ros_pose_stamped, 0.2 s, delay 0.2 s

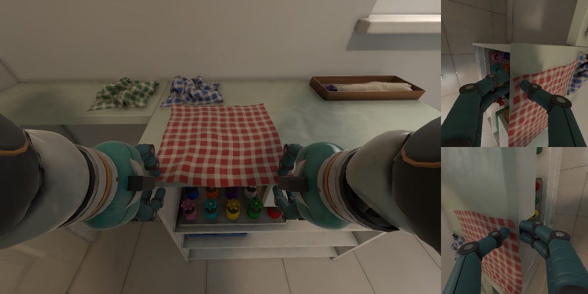R 357 -111 803, 59 0 -81, -81 0 -59, 16, tips 0 -16 144, 12 17 145, -12 16 145. L 354 116 803, 57 0 -82, 82 0 57, 18, tips 0 18 144, 12 -17 146, -12 -17 146. Base. Head 0 44. Camera 190 0 1046, 72 0 -69, 0 -100 0
right_pose: {position: {x: 0.3567, y: -0.1110, z: 0.8032}, orientation: {x: -0.672, y: 0.674, z: -0.216, w: 0.219}}
right_gripper: {position: 0.0156}
right_thumb: {thumb_x: 0.0000, thumb_y: -0.0164, thumb_z: 0.1438}
right_index: {index_x: 0.0115, index_y: 0.0169, index_z: 0.1452}
right_middle: {middle_x: -0.0115, middle_y: 0.0158, middle_z: 0.1454}
left_pose: {position: {x: 0.3539, y: 0.1157, z: 0.8033}, orientation: {x: 0.676, y: 0.675, z: 0.210, w: 0.210}}
left_gripper: {position: 0.0177}
left_thumb: {thumb_x: 0.0000, thumb_y: 0.0179, thumb_z: 0.1442}
left_index: {index_x: 0.0115, index_y: -0.0170, index_z: 0.1459}
left_middle: {middle_x: -0.0115, middle_y: -0.0169, middle_z: 0.1459}
base: {forward: 0.0000, left: 0.0000, turn_left: 0.000}
head: {pan: 0.001, tilt: 0.767}

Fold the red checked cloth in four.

right_pose: {position: {x: 0.3599, y: -0.1111, z: 0.8064}, orientation: {x: -0.672, y: 0.674, z: -0.215, w: 0.217}}
right_gripper: {position: 0.0085}
right_thumb: {thumb_x: 0.0000, thumb_y: -0.0117, thumb_z: 0.1435}
right_index: {index_x: 0.0115, index_y: 0.0128, index_z: 0.1454}
right_middle: {middle_x: -0.0115, middle_y: 0.0110, middle_z: 0.1456}
left_pose: {position: {x: 0.3566, y: 0.1164, z: 0.8057}, orientation: {x: 0.676, y: 0.675, z: 0.209, w: 0.209}}
left_gripper: {position: 0.0054}
left_thumb: {thumb_x: 0.0000, thumb_y: 0.0079, thumb_z: 0.1416}
left_index: {index_x: 0.0115, index_y: -0.0081, index_z: 0.1438}
left_middle: {middle_x: -0.0115, middle_y: -0.0082, middle_z: 0.1439}
